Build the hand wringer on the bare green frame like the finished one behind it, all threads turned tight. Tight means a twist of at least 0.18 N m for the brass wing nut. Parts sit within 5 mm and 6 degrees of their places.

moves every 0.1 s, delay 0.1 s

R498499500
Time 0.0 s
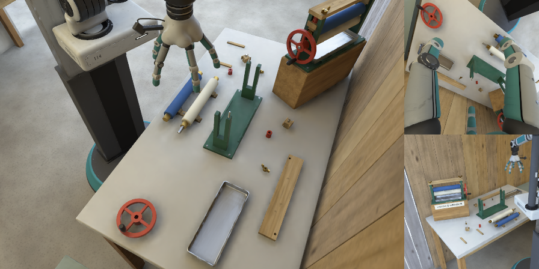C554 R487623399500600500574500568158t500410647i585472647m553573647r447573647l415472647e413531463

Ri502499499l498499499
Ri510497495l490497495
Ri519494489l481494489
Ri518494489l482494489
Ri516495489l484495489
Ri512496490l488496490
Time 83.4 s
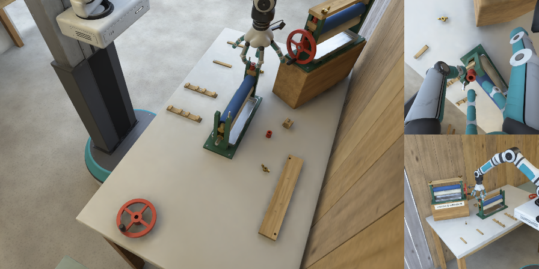C554 R550671473502600505456505410042t500472646i608465633m518523646r483523646l392465633e461561490

R499465499t500502500m498499500r501499500
R499475499t500502499m498498499r501498499
R499486500t500512495i497501502m493491496r507490496l501500500
Rt500501501i500500499m499499501r501500501l496499497
Rt500502500i500500499m498498500r501499500l496499497
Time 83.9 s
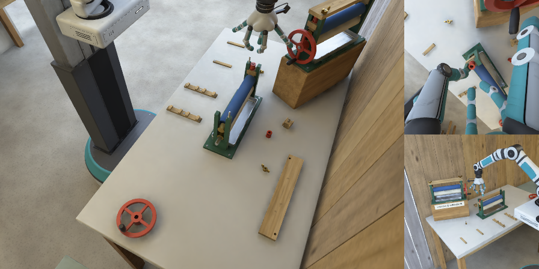C554 R550660473501600505456505410026t500480643i610464631m513517644r487517644l392465634e458557490

Rt500494503i503499498m503504502r497504502l498499498
R498499499i501500500m502502501r498502501l496499496
Ri501500500
R498499499
R498499499
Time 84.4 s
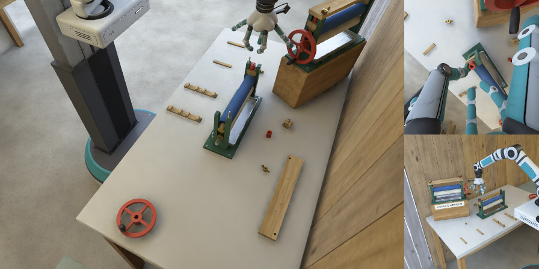C554 R550660473501600505456505410035t500474646i613463629m515521646r485521646l387464629e458557490

hold
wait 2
B504497500
B511492500
B520485500
B528479500
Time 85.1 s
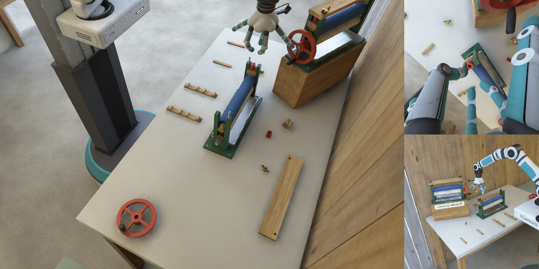C554 R552660468501600505456505410035t500474646i613464629m515521646r485521646l387464629e460557485

B535475500
B540471499
B544468499
B547466500
B548465500
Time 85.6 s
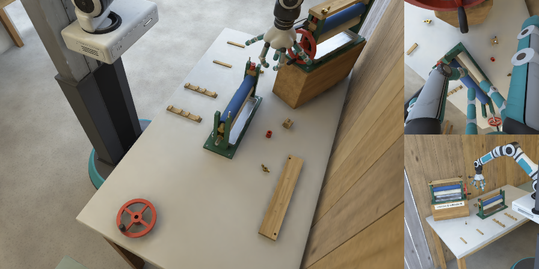C554 R565660444501600505456505410035t500474646i613464629m515521646r485521646l387464629e473557462

B548465499
B546467499
B542470500
B537473500
B532477500
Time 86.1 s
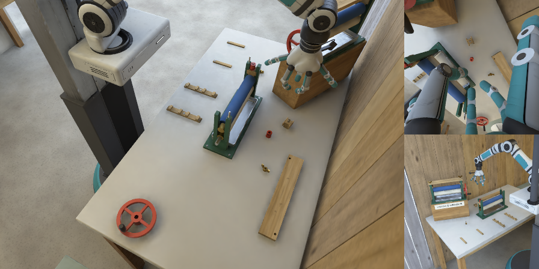C554 R578660418501600505456505410035t500474646i613464629m515521646r485521646l387464629e486557436

B525482500
B517487500
B508493499
hold
hold
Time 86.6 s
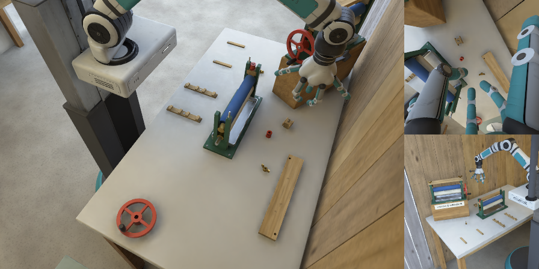C554 R582660409501600505456505411035t500474646i613464629m515521646r485521646l387464629e490557427

hold
hold
hold
hold
hold
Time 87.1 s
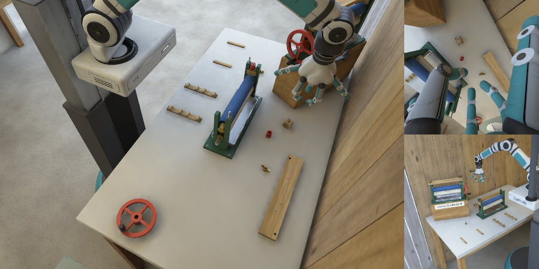C554 R582660409501600505456505411035t500474646i613464629m515521646r485521646l387464629e490557427

hold
R498502500500493500500
R496506501500485499500
R495512502499477499500
R494516503499472498500
R493520504500469498500
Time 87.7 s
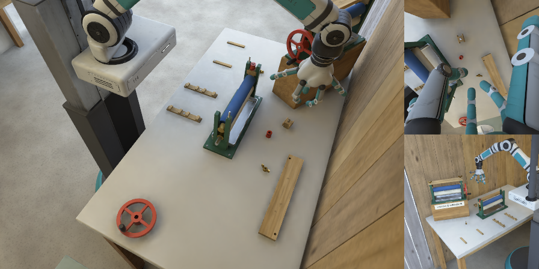C554 R581664410501600505479505402035t500474646i613464629m515521646r485521646l387464629e491558428

R492520504500468499500
R493517504499467499500
R495513503499468498500
R494512503499468498500
R494512502499468499500
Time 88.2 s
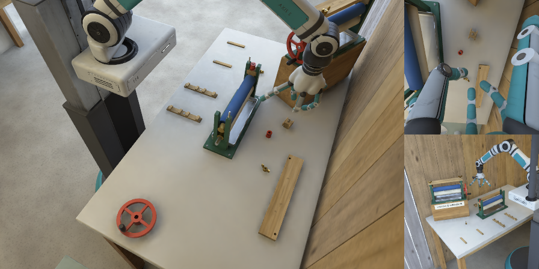C554 R579674412501600504537503407035t500474646i613464629m515521646r485521646l387464629e492559428

R495513502499468499500
R495514503500468499500
R494514503500467499500
R494513503499467499500
R494513503499468499500
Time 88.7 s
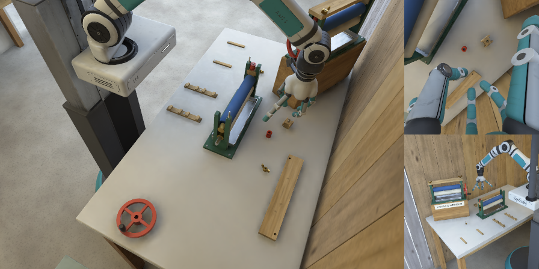C554 R577681414501600503583501445035t500474646i613464629m515521646r485521646l387464629e494561428

R494514503500468499500
R495513502500468499500
R495512502499468499500
R495512502499468499500
R494513503500468499500
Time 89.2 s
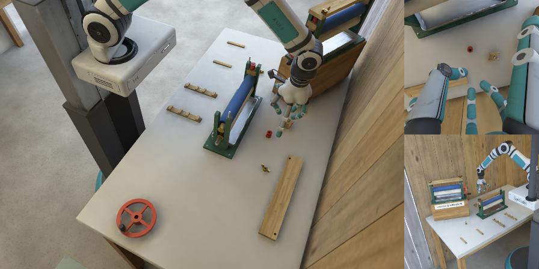C554 R574689415500600502600500501035t500474646i613464629m515521646r485521646l387464629e496563429

R495514503500468499500
R495514503500468499500
R494514503499468500500
R494514503499468500500
R494513503500467499500
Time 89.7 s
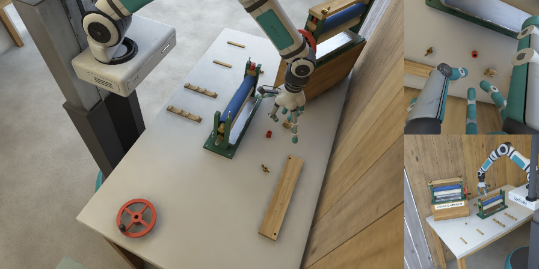C554 R572697417500600501582499557035t500474646i613464629m515521646r485521646l387464629e498566429

R495513502500467499500
R495512502499468500500
R495512503499468500500
R494515503500468499500
R493519503500468499500
